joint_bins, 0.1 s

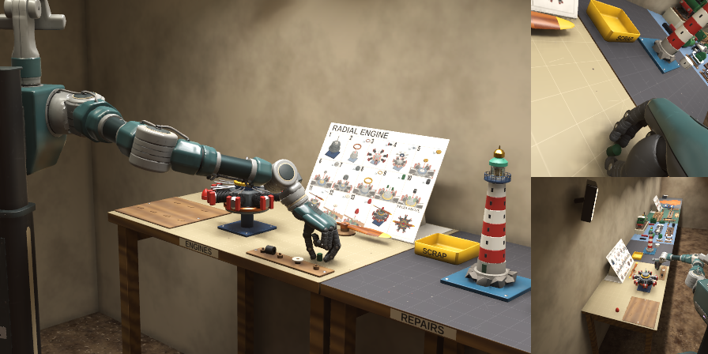R joints 99 130 -111 76 -122 49 -127, 43 -801 815, -1 1 -100, -1 -100 -1, 19, tips 15 30 124, 23 63 126, 6 64 125, -10 40 66, -21 39 60. Torso joints 639. Base. Camera -1795 -1160 1433, 94 26 -22, 26 -96 0

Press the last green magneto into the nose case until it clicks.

128 128 128 128 128 128 128 27 128 129 128 128 126 128 128 127 128 128 128 128 128 128 128 128 128 128 128
